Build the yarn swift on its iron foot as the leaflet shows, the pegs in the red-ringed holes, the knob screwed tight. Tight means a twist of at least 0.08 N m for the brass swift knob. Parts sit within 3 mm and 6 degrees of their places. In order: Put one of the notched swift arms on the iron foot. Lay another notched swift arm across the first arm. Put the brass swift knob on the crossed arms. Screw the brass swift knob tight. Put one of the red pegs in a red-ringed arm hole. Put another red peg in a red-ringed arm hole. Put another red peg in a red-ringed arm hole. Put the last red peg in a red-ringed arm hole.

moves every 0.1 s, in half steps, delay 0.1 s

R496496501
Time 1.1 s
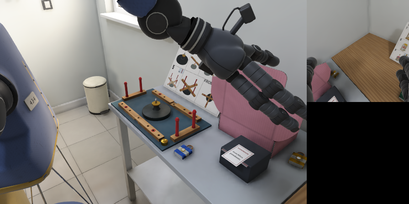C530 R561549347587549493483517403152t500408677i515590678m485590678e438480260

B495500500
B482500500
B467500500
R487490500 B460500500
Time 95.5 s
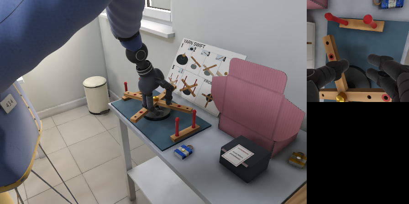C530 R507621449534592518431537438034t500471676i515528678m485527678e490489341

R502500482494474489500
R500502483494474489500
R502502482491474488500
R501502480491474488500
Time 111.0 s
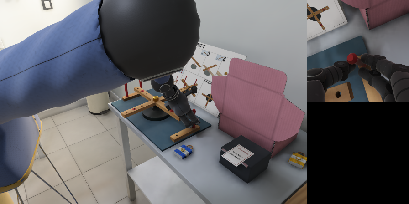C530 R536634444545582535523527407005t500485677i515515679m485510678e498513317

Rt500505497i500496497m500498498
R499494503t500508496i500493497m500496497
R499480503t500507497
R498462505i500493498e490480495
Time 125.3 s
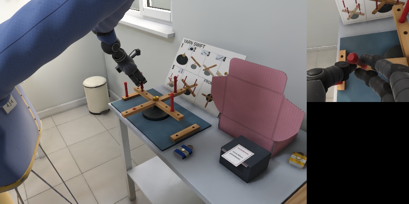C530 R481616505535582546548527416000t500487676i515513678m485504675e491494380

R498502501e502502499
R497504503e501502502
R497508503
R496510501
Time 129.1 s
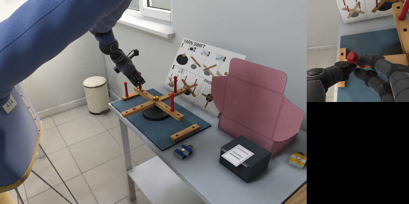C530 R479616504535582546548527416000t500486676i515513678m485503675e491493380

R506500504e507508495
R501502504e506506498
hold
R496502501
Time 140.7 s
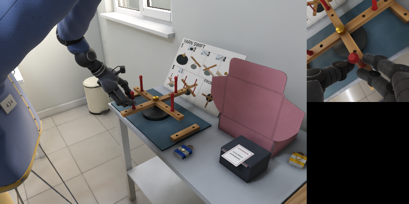C530 R472620465552583523500527404019t500477676i515522678m485515676e480479383

hold
Rm500505501
Ri500501500
hold
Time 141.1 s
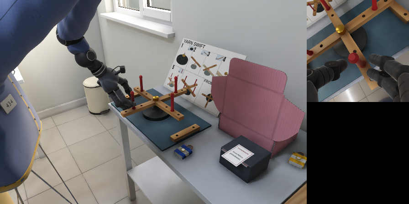C530 R472620465552583523500527404040t500468676i515530678m485530678e480479383

Rm500501500
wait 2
R496494500
R488480496
R478464493e479470484
R476444492e468458471
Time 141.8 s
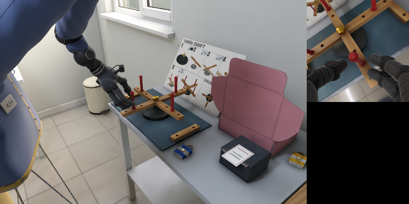C530 R471618464551583523500527404040t500468676i515530678m485531678e479478382

R479430495e469456456
R489420498e470458443
R496418500e473462438
R499420503e473466440
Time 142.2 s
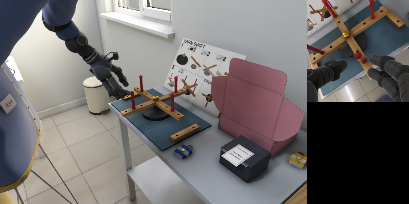C530 R467601462552582523500527404040t500468676i515530678m485531678e470466372

R501424504e475470443
R500436504
R499452503
R499474503
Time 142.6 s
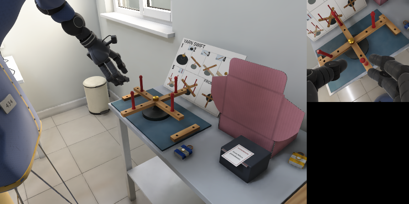C530 R468589463551583523500527404040t500468676i515530678m485531678e466461364

hold
hold
hold
hold
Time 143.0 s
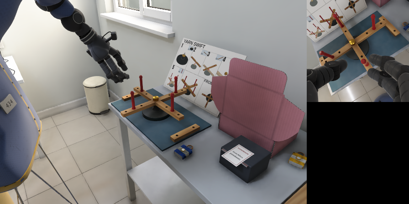C530 R468587463551583523500527404040t500468676i515530678m485531678e465460362

R512482498499502492500
R528468496500504483500
R535460496501506478500
R532462494499506481500
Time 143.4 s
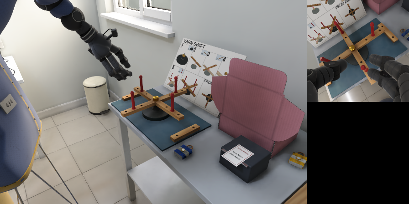C530 R473582462559577522500527404040t500468676i515530678m485531678e461457363

R518476497500504487500
R506490500
hold
hold
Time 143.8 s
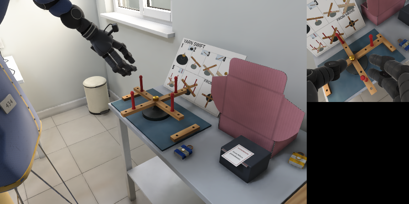C530 R476579461564574521500527404040t500468676i515530678m485531678e459455364

R496498501
hold
hold
hold
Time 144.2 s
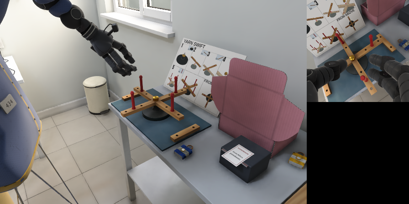C530 R476579461564574521500527404040t500468676i515530678m485531678e459455364

hold
hold
hold
hold
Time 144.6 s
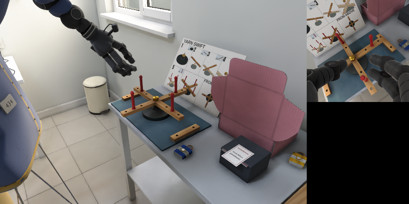C530 R476579461564574521500527404040t500468676i515530678m485531678e459455364

done
